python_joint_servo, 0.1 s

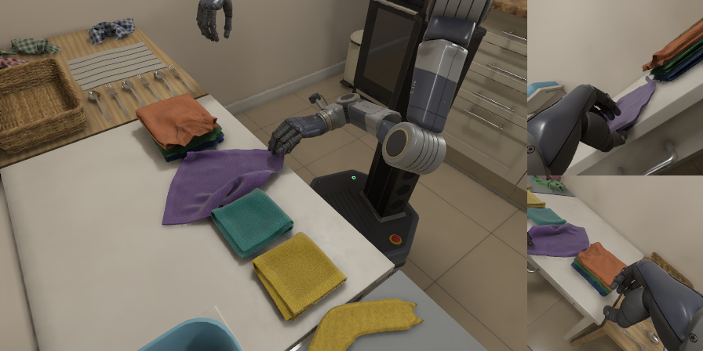R joints 71 95 -94 104 107 -40 -8, 491 -209 993, 3 19 -98, 81 57 14, 31, tips 15 24 124, 21 70 125, 4 70 125, -12 70 121, -28 72 109. L joints 46 40 -141 100 -51 -102 114, 419 121 803, 69 17 -70, -68 -17 -71, 28, tips 15 -23 124, 21 -66 126, 4 -65 126, -13 -65 122, -28 -90 109. Torso joints 560. Base. Camera 651 783 1415, -20 -67 -71, -96 28 0
right.servo_j([1.248, 1.663, -1.646, 1.811, 1.873, -0.706, -0.131])
right.gripper.move(0.031)
right.move_thumb(0.015, 0.024, 0.124)
right.move_index(0.021, 0.070, 0.125)
right.move_middle(0.004, 0.070, 0.125)
right.move_ring(-0.012, 0.070, 0.121)
right.move_little(-0.028, 0.072, 0.109)
left.servo_j([0.805, 0.705, -2.464, 1.746, -0.889, -1.780, 1.987])
left.gripper.move(0.028)
left.move_thumb(0.015, -0.023, 0.124)
left.move_index(0.021, -0.066, 0.126)
left.move_middle(0.004, -0.065, 0.126)
left.move_ring(-0.013, -0.065, 0.122)
left.move_little(-0.028, -0.090, 0.109)
torso.move(0.560)
base.move(0.000, 0.000, 0.000)

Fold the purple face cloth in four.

right.move_thumb(0.015, 0.023, 0.124)
right.move_ring(-0.013, 0.070, 0.122)
right.move_little(-0.027, 0.072, 0.110)
left.servo_j([0.806, 0.700, -2.473, 1.740, -0.892, -1.784, 1.994])
left.gripper.move(0.019)
left.move_thumb(0.015, -0.027, 0.124)
left.move_index(0.021, -0.060, 0.126)
left.move_middle(0.004, -0.059, 0.126)
left.move_ring(-0.013, -0.059, 0.122)
left.move_little(-0.027, -0.090, 0.109)
